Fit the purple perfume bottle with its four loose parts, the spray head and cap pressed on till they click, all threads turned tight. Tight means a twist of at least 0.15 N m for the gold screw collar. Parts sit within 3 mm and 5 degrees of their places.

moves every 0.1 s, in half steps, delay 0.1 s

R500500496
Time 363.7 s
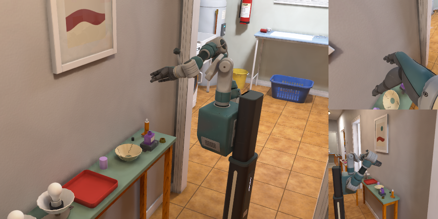C524 R493639670411545496500508600096t515488623i521606624m504606625r487607622l472604602e578608714

R500496496
R501490497e500490500
R501480497e501480502
R501470497e498470501
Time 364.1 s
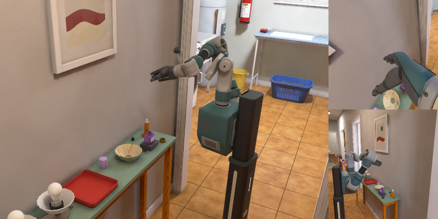C524 R494636670411545496500509600096t515488623i521606624m504606625r487607622l472604602e578606714

R500462496e498462501
R499454496e500456500
R499448496e502456499
R500450496e503458501
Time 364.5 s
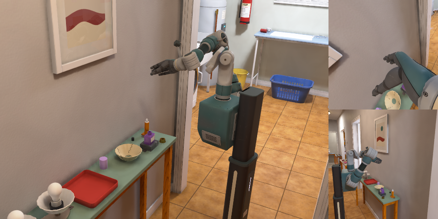C524 R493628670411545496500509600096t515488623i521606624m504606625r487607622l472604602e578599714

R501456497e501460502
R501458497e500460500
R500458496e500460500
R500460496e498460501
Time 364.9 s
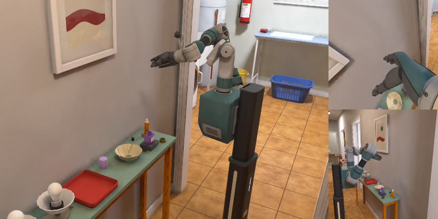C524 R493618670411545496500509600096t515488623i521606624m504606625r487607622l472604602e578590714

R500460496e498458501
R500458496e500458500
R500458496e500460500
R500460496e500460500
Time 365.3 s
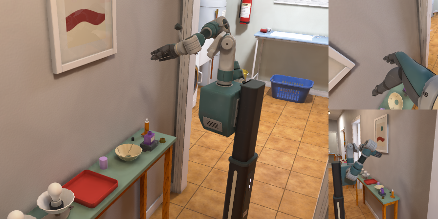C524 R493609670411545496500509600096t515488623i521606624m504606625r487607622l472604602e578581714

R501460497e500460500
R501460497e498460501
R500458496e498458501
R500458496e500458500
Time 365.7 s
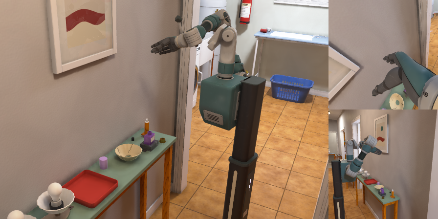C524 R494600670411545496500509600096t515488623i521606624m504606625r487607622l472604602e578573714

R500458496e500458500
R500460496e500458500
R499458496e498458501
R499458496e498458501
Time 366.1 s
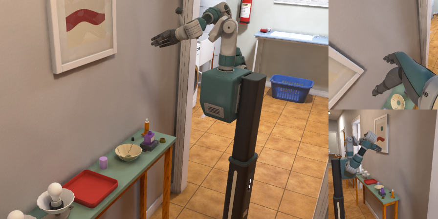C524 R494592670411545496500509600096t515488623i521606624m504606625r487607622l472604602e578563714

R501458497e501458502
R501458497e501458502
R500458496e498458501
R500464496e496458501
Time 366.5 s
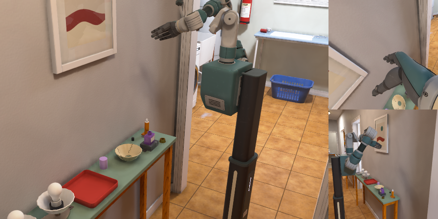C524 R493582670411545496500509600096t515488623i521606624m504606625r487607622l472604602e578554714

R500474496e496464501
R500484496e498478501
R500492496
hold
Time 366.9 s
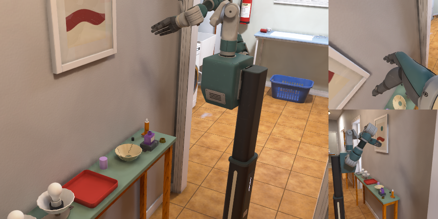C524 R493578670411545496500509600096t515488623i521606624m504606625r487607622l472604602e578547714

hold
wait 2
B499503500
B495513500
B490528500
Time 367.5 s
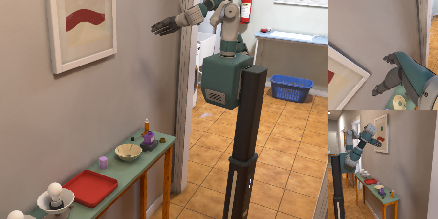C524 R493577670411545496500509600096t515488623i521606624m504606625r487607622l472604602e578547714

B484541500
B481549501
B480553501
B481552500
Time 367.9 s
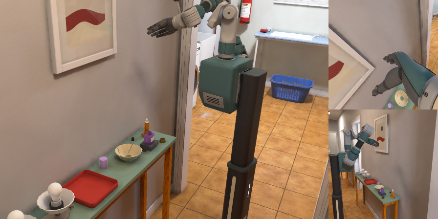C524 R488577654411545496499508600096t515488623i521606624m504606625r487607622l472604602e572546697

B483545500
B487534500
B492521500
B497508500
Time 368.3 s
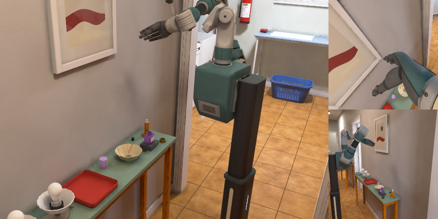C524 R481577631411545496499508600096t515488623i521606624m504606625r487607622l472604602e565547676

hold
hold
hold
hold
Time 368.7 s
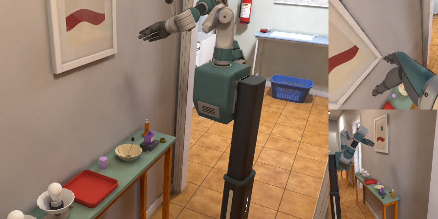C524 R481577633411545496500509600096t515488623i521606624m504606625r487607622l472604602e566547676

hold
hold
hold
hold
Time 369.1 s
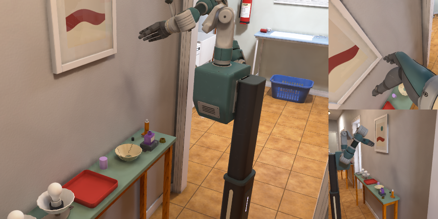C524 R481577631411545496499508600096t515488623i521606624m504606625r487607622l472604602e565547676

hold
hold
Ri499500500m500491500r500498500
Ri497500500m500470494r500475500l501490505
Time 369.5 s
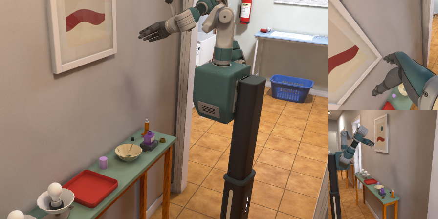C524 R481577632411545496499509600096t515488623i521606624m504606625r487607622l472604602e565547676

Ri495500500m501448474r501445484l504460505
Ri495500500m502450454r502442458l507438483
Rm502471458r502464448l506449456
Rr501489463l503477457
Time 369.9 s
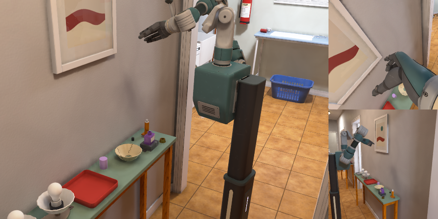C524 R481577632411545496499509600075t515488623i516605624m505552599r488551604l476561606e565547676

Rr501499485l500499477
Rm500500498r501500496l500501494
Rl501500498
R500502496498500501500r500500499l501500498
R500506496495500498500
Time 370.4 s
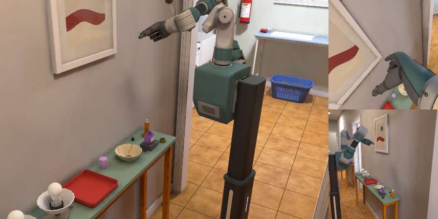C524 R481577632411545496499509600072t515488623i515605624m506543575r490541567l479538563e565547676

R498510494489498498500l500500498
R496516495483498496500
R495524493476496494500l500500499
R495528491470496494500
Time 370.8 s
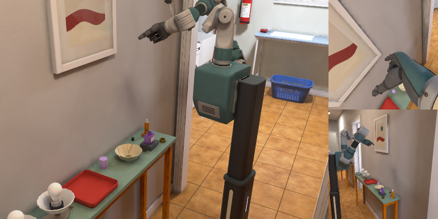C524 R481580631411546491499516599072t515488623i515605624m506544575r490540566l479539560e564548678

R495532491465498492500
R496534491460498490500
R498538488453498490500
R497538486446500488500
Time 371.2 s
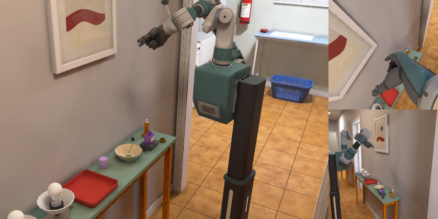C524 R479586630414547477498541591072t515488623i515605624m506544575r490540566l479539560e561555685

R499538485441502486500
R501536485437504485500
R504534481432506483500
R506530483428508480500
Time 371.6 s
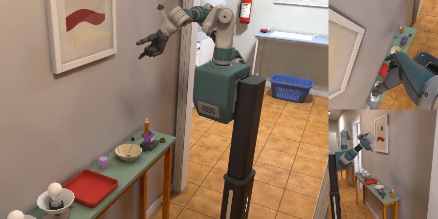C524 R479594627418540460505576565072t515488623i515605624m506544575r490540566l479539560e559566696

R505526485425510477500
R505520490420514475500
R504514494417518472500
R504508500416520470500e513602546
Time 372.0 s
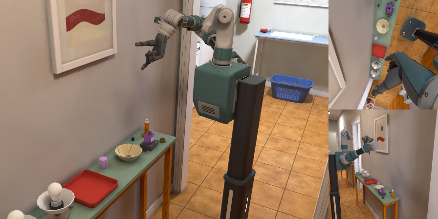C524 R480600624419526447523596514072t515488623i515605624m506544575r490540566l479539560e558582706

R501504508413522467500
R498500518411524463500
R496498529410526461500e537602531
R494498541410528459500e544608526
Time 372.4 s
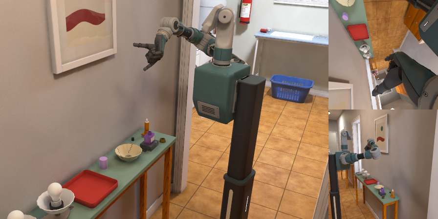C524 R480600627415512449542575449072t515488623i515605624m506544575r490540566l479539560e563603715

R491500555408530456500e549604518
R489506566409530453500e558600512
R487512578409530453500e564592506
R487520589409532453500e570584499
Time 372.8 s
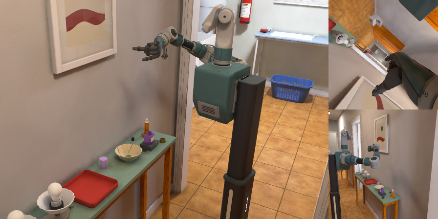C524 R478601640408511461540510409072t515488623i515605624m506544575r490540566l479539560e573624719

R487532597411532452500e573578494
R490542604412532454500e575570489
R494552609414534454500e578560485
R500564613416534455500
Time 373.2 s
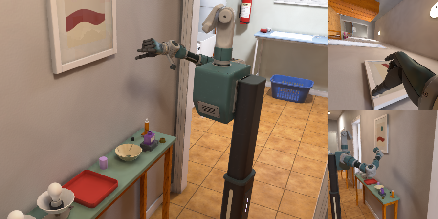C524 R475609665406524474504433425072t515488623i515605624m506544575r490540566l479539560e592643717

R507576613417534457500
R514584610420534460500
R521590605425534460500
R528596601428536461500
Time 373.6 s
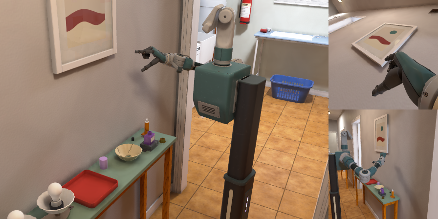C524 R478627690410539478465408480072t515488623i515605624m506544575r490540566l479539560e609649713

R535598593431536464500
R543600584436536467500
R549600578441536469500
R552596570444536470500
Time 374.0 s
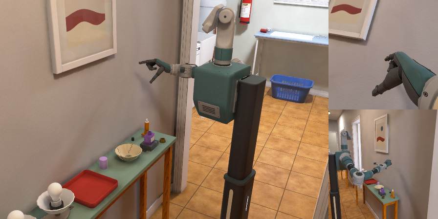C524 R487649711416550478445425537072t515488623i515605624m506544575r490540566l479539560e622649708

R555592560449536472500e546482485
R558588551454534475500e542480486
R559582544459532477500e536478488
R557574538464530477500
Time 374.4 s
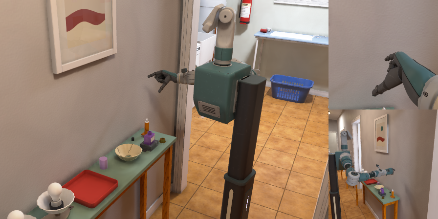C524 R499669724421557478448457574072t515488623i515605624m506544575r490540566l479539560e632646705

R554566531467528480500
R552560523471526481500
R549552518477524483500
R544542515480520486500
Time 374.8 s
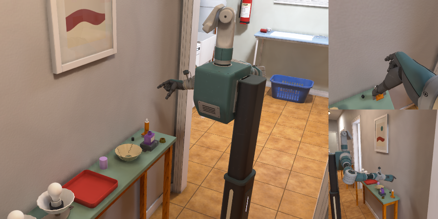C524 R510682730425562479460481589072t515488623i515605624m506544575r490540566l479539560e635642704

R537536512482518487500
R531530508486514490500
R522522502491510493500
R516514503493508494500e505500496
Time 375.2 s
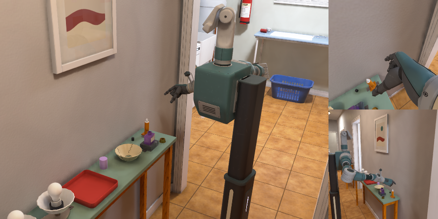C524 R518690734427566481471496596072t515488623i515605624m506544575r490540566l479539560e638638704

R508506499e503502497
hold
hold
hold
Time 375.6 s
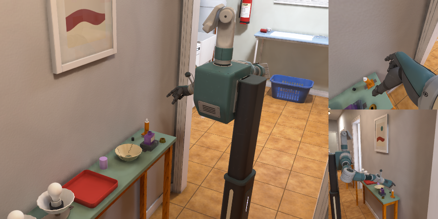C524 R520692734428567481475500597072t515488623i515605624m506544575r490540566l479539560e639638703

hold
hold
R502498495
R502496493
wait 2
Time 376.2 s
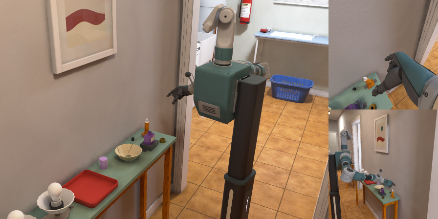C524 R520692734428567481475500597072t515488623i515605624m506544575r490540566l479539560e639638703

R499500498
R490508497t500505502i500489502
R475522490t500511502i500483502
R454542485i500485501
R435560480t500512500i500489500
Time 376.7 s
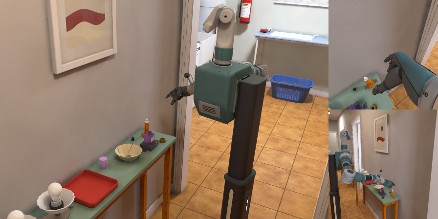C524 R518694733428567481475500597061t515493624i515595626m506544575r490540566l479539560e637643703

R424568475t500509500i500489500
R422568476t500509499i500489500
R434560478t500510500i500489500
R452544482t500510500i500489500e452548486
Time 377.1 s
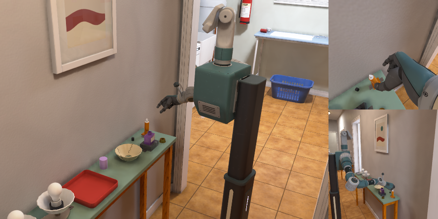C524 R503708730428567481474500597040t515506625i515580626m506544575r490540566l479539560e624664699

R472526489t500511500i500494500e469526492
R485514495t500509500i500495500e483512496
Rt500510500
R499500496t500509498i501487497m500500499r500500499l500501499
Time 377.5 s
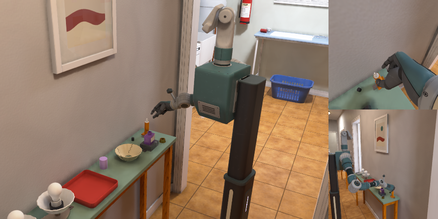C524 R495716728428567481475500597023t515519625i515570626m506543574r490540566l479539560e616672696

Rt500501500i500499500m500500499r500499500
Rt500503499i500498499r500499500
Rt499499501i499506501m500500501r500500501
R494506496
